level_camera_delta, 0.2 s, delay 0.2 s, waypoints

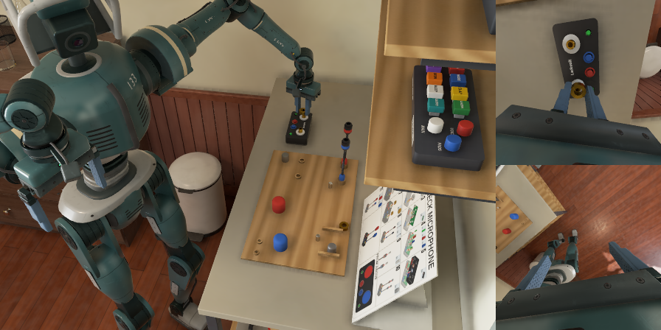R -339 619 567, 0 100 0, -60 0 -80, 110. L 134 1078 1385, 1 100 0, -83 0 55, 27. Base. Camera 1152, -4 69 72, 100 6 0

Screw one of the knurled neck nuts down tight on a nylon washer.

R500499500 L499499500500501500487 B500500500
